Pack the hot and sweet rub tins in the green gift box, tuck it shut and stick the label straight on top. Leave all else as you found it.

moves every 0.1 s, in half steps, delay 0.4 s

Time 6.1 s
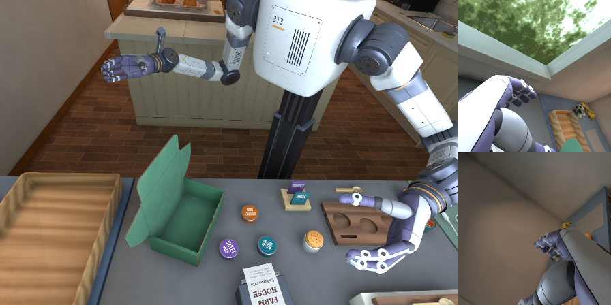C544 R429588427510483402401497490091t515494624i521599625m504601625r488601622l472601604e510628521 L557592309404524513508480598081t515501624i521405625m504405625r488405622l473406608e664598381

R514526501482486465500t500506500i500495500m500495500r500495500l500498501 L441568533491498457500t500502500i500499500m500501500
R516526500485486465500t500506500i500495500m500495500r500495500l500498501 L440570532493498456500t500503500
R517524498485484465500t500506500i500495500m500495500r500495500l500497501 L437574531492496454500
R516524500485484465500t500505500i500495500m500495500r500495500l501496502 L437576531491496457500
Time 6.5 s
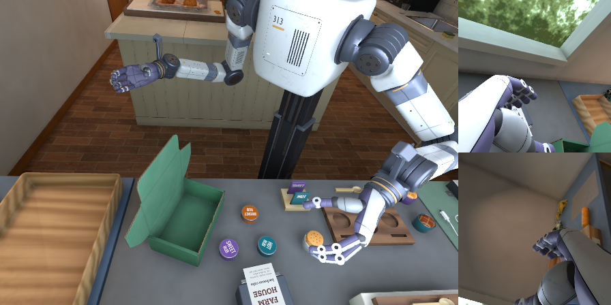C544 R432593427515469406404517479076t515502624i521592625m504594625r488594622l472598606e514628521 L546606315414550510503484599073t515496625i521408626m504407625r488407622l473409609e659600374

R514522498485486465500t500505500i500495500m500495500r500495500 L436580533491496457500
R517522498485486465500t500505500i500495500m500495500r500495500l500490502 L436584533493498456500
R516520497487486464500t500504500i500495500m500495500r500495500l500492501 L436588530493498456500
R516520497487486464500t500504500i500495500m500495500r500495500l500494500 L437592526493496456500i500501500
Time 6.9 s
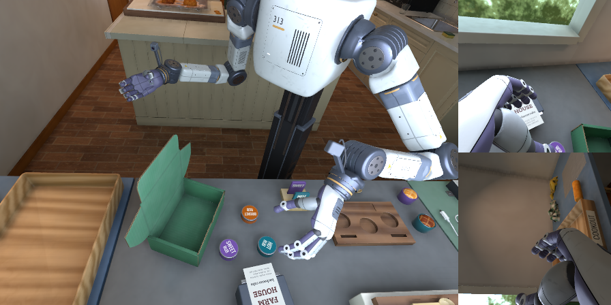C544 R435597427515456412413536467063t515509624i521586625m504588625r488588622l472594607e517628521 L535620321432573505496490599076t515498625i521407626m504408625r488407622l473409609e645608365

R517518495487488464500t500503500i500495500m500495500r500495500l500495500 L439594522491496457500
R517518495487488464500t500503500i500495500m500495500r500495500l500494500 L442592516493496458500
R517516495488490465500t500503500i500495500m500495500r500495500l500494500 L453578510495496467500e416518505
R514512495492490470500t500504500i500495500m500495500r500495500l500495500 L467560505494498476500
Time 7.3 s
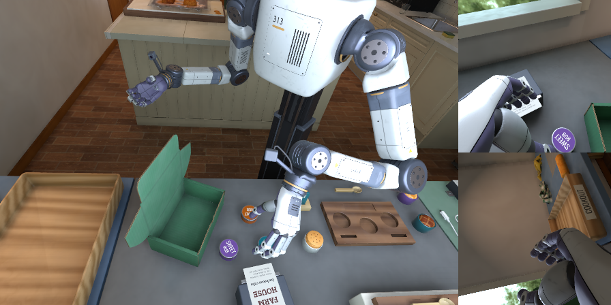C544 R438600427511444418427552455051t515514624i521579625m504581625r488581622l473584609e519627523 L524638326455589500492496600076t515498625i521407626m504408625r488407622l473409609e623618363

R509506498496494480500t500504500i500495500m500495500r500495500l500495500 L483534502497498487500
R504502499t500504500i500495500m500495500r500495500l500495500
Rt500504500i500495500m500495500r500495500l500495500
Rt500504500i500495500m500495500r500495500l500495500
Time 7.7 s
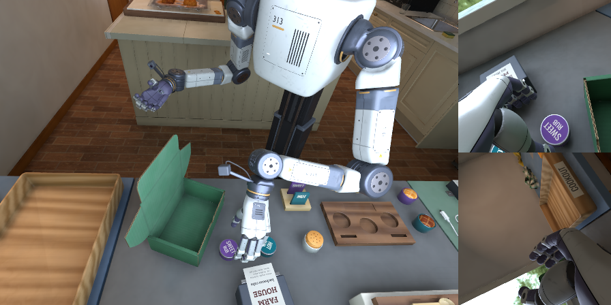C544 R440603426502436423444563446041t515518624i521573625m504575625r488575622l473577609e521626524 L515653328477597495490503599076t515498625i521408626m504408625r488407622l473409609e606622364

Rt500504500i500495500m500495500r500495500l500495500
Rt500504500i500495500m500495500r500495500l500495500
Rt500504500i500495500m500495500r500495500l500495500
Rt500504500i500495500m500495500r500495500l500495500
